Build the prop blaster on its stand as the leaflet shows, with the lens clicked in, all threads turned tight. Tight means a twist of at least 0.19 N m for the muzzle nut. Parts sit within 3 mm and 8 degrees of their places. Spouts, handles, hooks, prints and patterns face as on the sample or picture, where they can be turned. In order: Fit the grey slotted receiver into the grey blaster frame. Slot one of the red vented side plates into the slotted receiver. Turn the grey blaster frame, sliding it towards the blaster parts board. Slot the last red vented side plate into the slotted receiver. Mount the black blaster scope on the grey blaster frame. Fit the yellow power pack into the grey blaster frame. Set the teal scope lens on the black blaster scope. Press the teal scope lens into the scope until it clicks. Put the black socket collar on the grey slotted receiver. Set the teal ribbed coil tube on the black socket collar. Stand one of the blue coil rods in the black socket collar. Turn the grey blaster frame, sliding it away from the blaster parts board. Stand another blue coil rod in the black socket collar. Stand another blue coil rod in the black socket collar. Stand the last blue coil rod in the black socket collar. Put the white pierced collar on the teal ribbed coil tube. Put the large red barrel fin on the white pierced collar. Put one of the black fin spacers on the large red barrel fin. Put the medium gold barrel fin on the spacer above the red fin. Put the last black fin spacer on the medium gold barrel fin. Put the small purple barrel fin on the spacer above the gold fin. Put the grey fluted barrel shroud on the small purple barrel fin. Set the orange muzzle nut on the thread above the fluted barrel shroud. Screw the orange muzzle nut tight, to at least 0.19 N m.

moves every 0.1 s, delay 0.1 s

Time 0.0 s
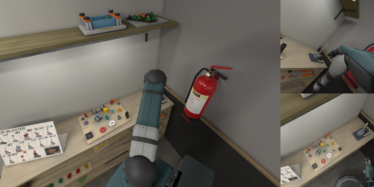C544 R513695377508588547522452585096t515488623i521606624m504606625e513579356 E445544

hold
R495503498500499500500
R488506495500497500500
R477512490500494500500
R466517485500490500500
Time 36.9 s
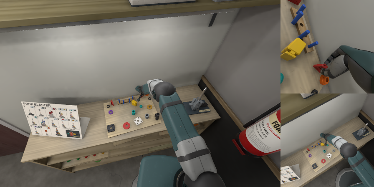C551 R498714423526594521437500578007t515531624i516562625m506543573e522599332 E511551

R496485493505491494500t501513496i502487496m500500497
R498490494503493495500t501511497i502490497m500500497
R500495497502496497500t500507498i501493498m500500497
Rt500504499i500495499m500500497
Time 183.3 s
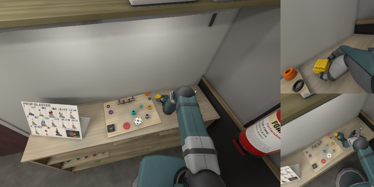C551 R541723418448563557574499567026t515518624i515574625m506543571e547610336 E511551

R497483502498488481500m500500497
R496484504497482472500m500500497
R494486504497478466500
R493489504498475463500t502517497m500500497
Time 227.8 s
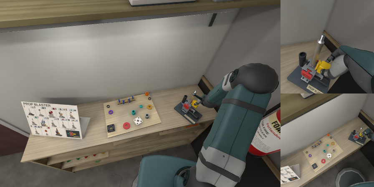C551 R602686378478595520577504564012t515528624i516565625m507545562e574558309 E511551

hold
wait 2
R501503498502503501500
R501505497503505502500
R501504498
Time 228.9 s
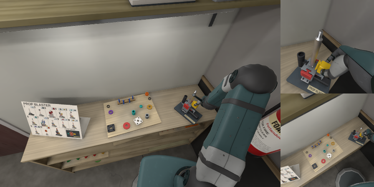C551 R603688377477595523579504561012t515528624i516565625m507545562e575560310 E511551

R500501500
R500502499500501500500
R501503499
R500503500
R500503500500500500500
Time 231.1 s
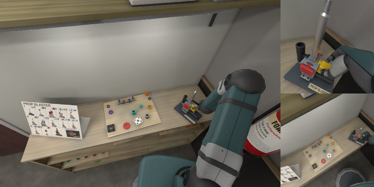C551 R603700377477594524580504560012t515528624i515565625m507545562e578568315 E511551

R500500500t501509498i501492498
Rt501500500i500499500
Rt500498500i500502500
Rt500496500i500504500
Ri500504500
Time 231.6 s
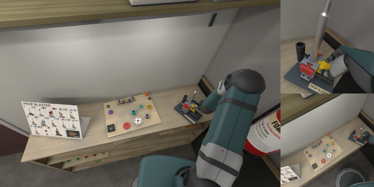C551 R603700377477594524580504560015t515526624i515566625m507545562e578568315 E511551

hold
Rt500498500m500499502
Ri500501500m500499506
R500496500i500501500m499500507
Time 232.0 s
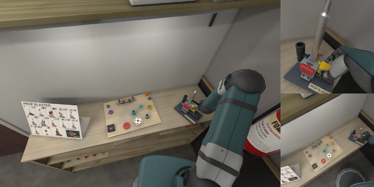C551 R603700377477594524580504560019t515523624i515570625m507544564e578568315 E511551

R500488500i500501500m499500506
R498484499m500500506
R494485498500499500500m500499504
R494489499m500500502
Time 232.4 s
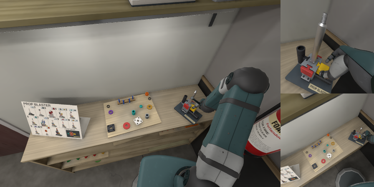C551 R602695377477594524580504560020t515522624i515572625m506543572e577565314 E511551

Rm500500501
hold
hold
hold
hold
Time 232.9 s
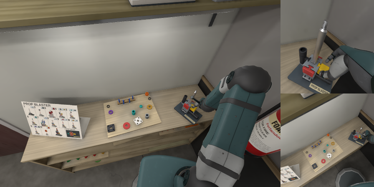C551 R601693377477594524579504561020t515522624i515572625m506543574e576563312 E511551

R493498497499498500500t500498500i500502500
R483496494499496499500
R470494492499492498500
R458494491499488496500
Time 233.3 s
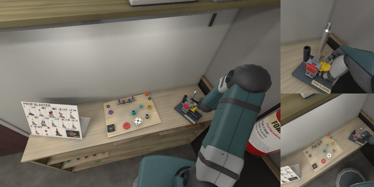C551 R596692375477595522576504564022t515521624i515573625m506543574e574561312 E511551

R446497494498482495500
R438501499497478494500
R435508507497476493500
R435513513497474492500
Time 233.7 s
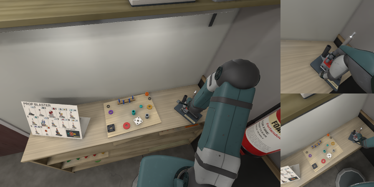C551 R574691373480597513556501583023t515521624i515574625m506543574e564558313 E511551

R436516517498473491500
R435517518499473491500
R435518519499474492500
R435518519499474491500
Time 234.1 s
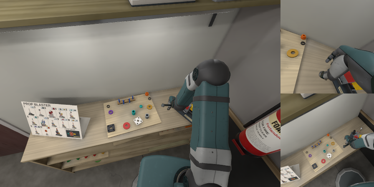C551 R548698379490599504520498598023t515521624i515574625m506543574e551562320 E511551

R435518519500474491500
R435518518501475491500
R436519517501476492500
R438518517501477492500
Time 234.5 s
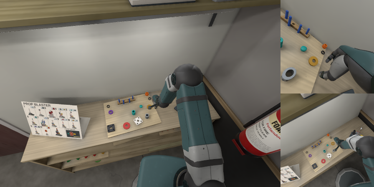C551 R523706387503600502483498599023t515521624i515574625m506543574e536571325 E511551

R444516515502479492500
R452513512502482494500
R465510508502488496500
R478506505501493498500
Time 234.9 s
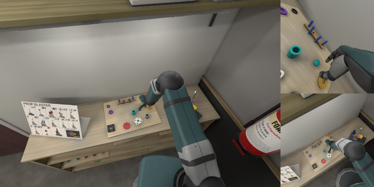C551 R502712393513599506456500590023t515521624i515574625m506543574e523580327 E511551

R489503502500496499500
hold
hold
R499500500
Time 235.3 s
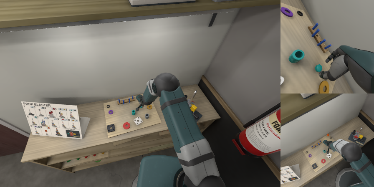C551 R498714394514599507451501587023t515521624i515574625m506543574e520583327 E511551

hold
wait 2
R499509500
R499518500
R499520500
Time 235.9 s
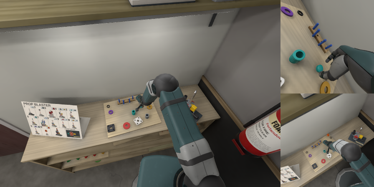C551 R497716394514599507451500587023t515521624i515574625m506543574e520584328 E511551

R500516500
R500509499
hold
hold
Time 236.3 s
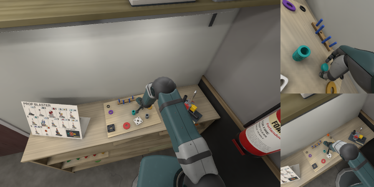C551 R497722394514599507451500587023t515521624i515574625m506543574e519590330 E511551

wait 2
Rt500505500i500495500
hold
Rt500505500i500495500
Rt500504500i500495500
Rt500504500i500495500
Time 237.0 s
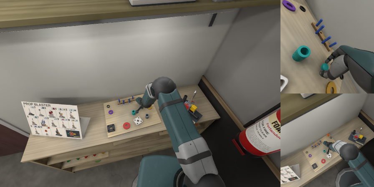C551 R497722394514599507451500587016t515525624i515569625m506543574e519590330 E511551

Rt500504500i500495500
Rt500502499i500497499
Rt501508498i501492498m500500499
Rt501514496i502486496m500500497
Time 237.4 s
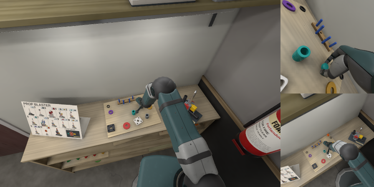C551 R497722394514599507451500587012t515527624i515565625m506543574e519590330 E511551

Rt501516495i502484495
Rt501517495i502484495m500500497
Rm500500497
Rm500500497
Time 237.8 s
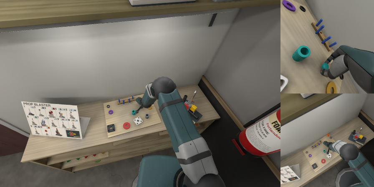C551 R497722394514599507451500587010t515529624i515564625m507543570e519590330 E511551

Rm500500497
hold
Rm500500497
hold
R501495500m500500497
R502488500
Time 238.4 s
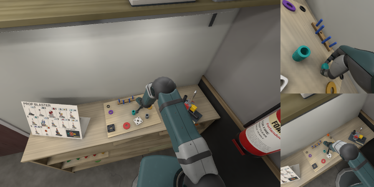C551 R497722394514599507451500587010t515529624i515564625m507544565e519590330 E511551

R509483500500502500500
R520481500500504500500m500501499
R533477502500506500500
R545472502500508500500
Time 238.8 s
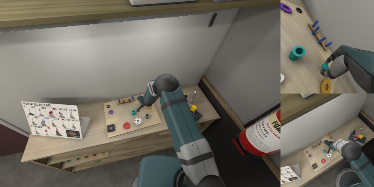C551 R501715394514599507454500589010t515529624i515564625m507544563e522584328 E511551

R553469502500510500500
R558469502499511500500
R560470502499512500500
R562471502500512500500
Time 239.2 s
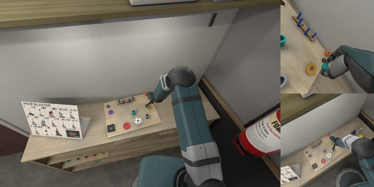C551 R522703395514599505467500594011t515529624i515564625m507544563e533572326 E511551

R563473502500512500500
R564475502499512500500
R565475503500512500500
R565476502500512500500
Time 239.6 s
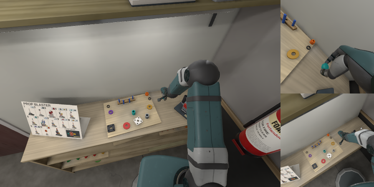C551 R547691396515599502484500599011t515529624i515564625m507544563e546563321 E511551

R563478501500512500500
R560480502500511500500
R552484502500509500500
R540492501499507500500
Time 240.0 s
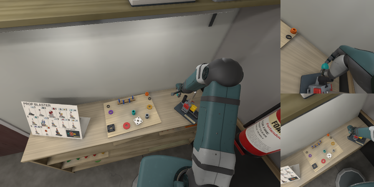C551 R573682396515599500502500600011t515529624i515564625m507544563e558559316 E511551

R527500500499505500500
R516507499500503500500
R509508499500502500500
R504505500
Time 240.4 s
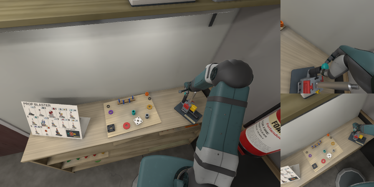C551 R585681396514599498510501600011t515529624i515564625m507544563e563560315 E511551

hold
hold
hold
hold
R500505500
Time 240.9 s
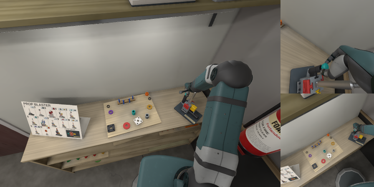C551 R586682396514599497511501599011t515529624i515564625m507544563e563561316 E511551

R500509500500501500500
R500510500
R500508500
R499504500500500500500
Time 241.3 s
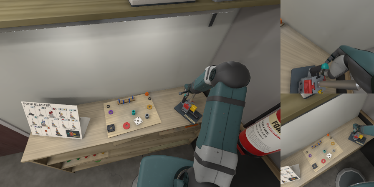C551 R586686396514599497511501599011t515529624i515564625m507544563e564563317 E511551

R499501500
R500500500
hold
hold
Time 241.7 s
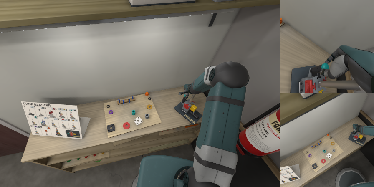C551 R586686396513599497511501599011t515529624i515564625m507544563e564563318 E511551

hold
Rt500508498i501492498
Rt499500500i500499500
Rt500498500i500502500
Rt500496500i500504500
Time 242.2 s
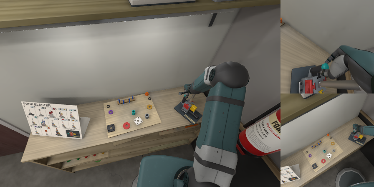C551 R586686396513599497511501599013t514528624i515565625m507544563e564563318 E511551

Rt500496500i500504500
Rm500500501
Rt501498500i500502500m500499505
Rm500498507
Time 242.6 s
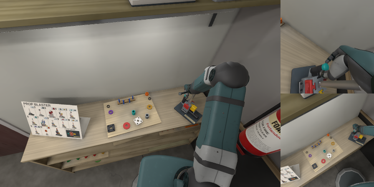C551 R586686396513599497511501599018t514524624i515570625m507544563e564563318 E511551

R500496500i500501500m500499507
R501490500501499499500m499500506
R501488503501498498500m499501504
R501490509m500500502
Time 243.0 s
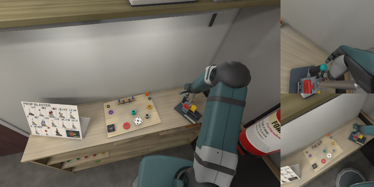C551 R586684397515599498510500599019t515523624i515571625m506543572e564562317 E511551

R501494513500499499500m500501502
R501499514
R501503510500499500500
R501505505
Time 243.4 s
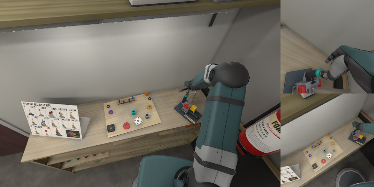C551 R587682402515599499509500600019t515523624i515571625m506544574e564563317 E511551

R500506501
R500509500
R500511500
R501513500t501501501
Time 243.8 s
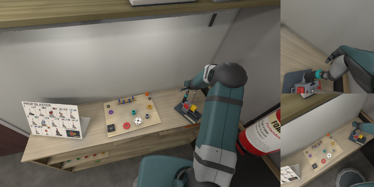C551 R587682403516599499508500600021t514522624i515571625m506544574e564564319 E511551

R501514500
R500514499
Rt502501501
R500514500501500500500
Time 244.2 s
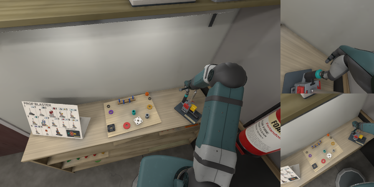C551 R588682403515599498508501600020t514522624i515571625m506544574e564565320 E511551

hold
Rt502501501
R499514499
hold
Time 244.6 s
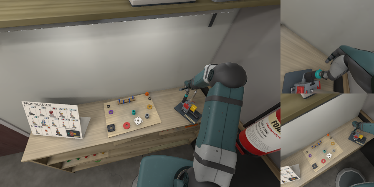C551 R588682404515599498508501600020t514522624i515571625m506544574e564565320 E511551

Rt502501501
hold
R499511500
R499505500t502501500
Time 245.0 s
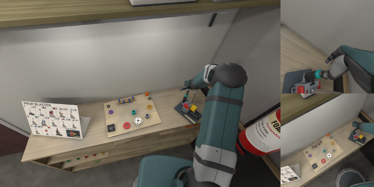C551 R588682403515599497508501600020t515522625i515571625m506544574e564565319 E511551

R499500497
R498497493t502501500
R497499488
R498503485501501500500t499500500
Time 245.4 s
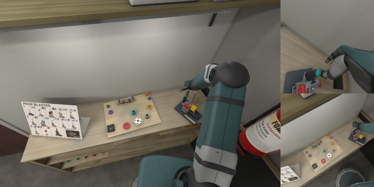C551 R587681400516599498508501600019t517523625i515571625m506544574e564563317 E511551

R499508489
R500512495
R500511499t499499500
hold
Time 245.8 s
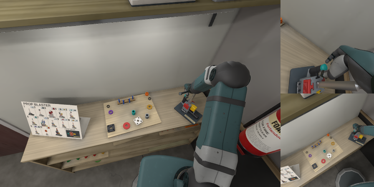C551 R586685397515599498509500600019t516523625i515571625m506544574e564562317 E511551

hold
Rt500503500i500498500
Rt500507500i500494500
hold
Rt500506500i500494500
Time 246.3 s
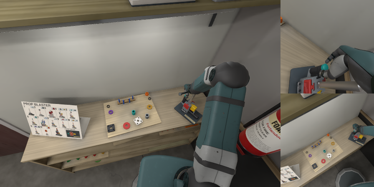C551 R587686397515599499509500600016t515526625i515569626m506544574e564563317 E511551

Rt500503500i500494500
Rt500504499i500495499m500500499
Rt500509497i501492497m500500497
Rt501513496i502489496
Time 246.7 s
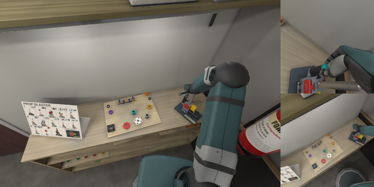C551 R587686397515599499509500600010t515529625i515565626m506544573e564563317 E511551

Rm500500497
Rt501513497i502488497m500500497
Rm500500497
Rm500500497
hold
Rt501512496m500500497
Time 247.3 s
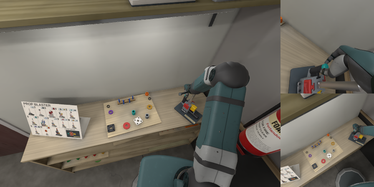C551 R587686397515599499509500600009t515530625i515565626m506544568e564563317 E511551

hold
Rm500500497
R500498500
R500496500m500501497
R500495499
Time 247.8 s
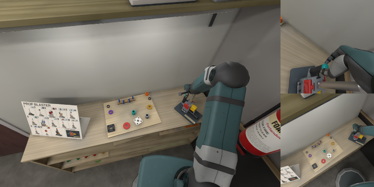C551 R587686397515599499509500600009t515530624i515565626m506544565e564563317 E511551

hold
hold
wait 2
R499501500
R498503499
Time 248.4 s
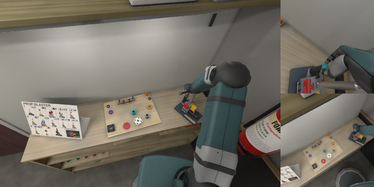C551 R586684397515599499509500600010t515530624i515565626m506545562e564562317 E511551

R499504499
R499504499
hold
hold
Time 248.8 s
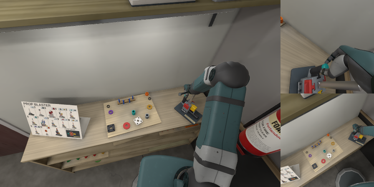C551 R586686396515599499509500600010t515530624i515565626m506545562e564563317 E511551

hold
Rt501506499i501494499
Rt501500500i500499500
Rt500498500i500502500
Rt500496500i500504500
Rt500494500i500506500m500499503
Rm500499506
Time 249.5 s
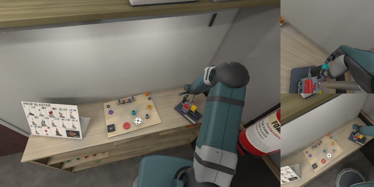C551 R586686396515599499509500600015t515527624i515568626m506545563e564563317 E511551

Ri500502500
Rm500500506
Rm500500506
Rm500500502
